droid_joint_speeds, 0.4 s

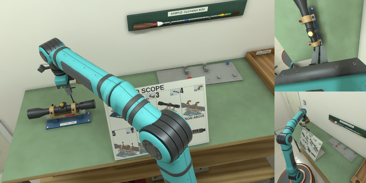R joints -39 12 78 0 90 131, 628 451 1028, 0 0 -100, 100 -3 0, 4. Base. Camera -147 204 1757, 70 -6 -72, -15 -99 -7

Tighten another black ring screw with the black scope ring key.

[0.00, 0.00, -0.04, 0.00, 0.05, -0.60, 0.96, 0.000, 0.000, 0.000]
